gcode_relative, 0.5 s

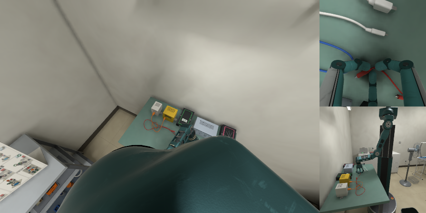R 119 -345 0, 1 12 -99, 90 44 6, 14, tips 0 -15 136, 13 8 136, -13 8 136. Base. Head -38 57. Camera 85 -44 896, 43 -33 -84, -61 -79 0

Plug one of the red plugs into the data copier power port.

G91 G1 X0.0 Y-1.3 Z-3.0 A1.5 B0.1 C-1.0 S14.7
M100 (thumb) 0.0 -1.1 0.5
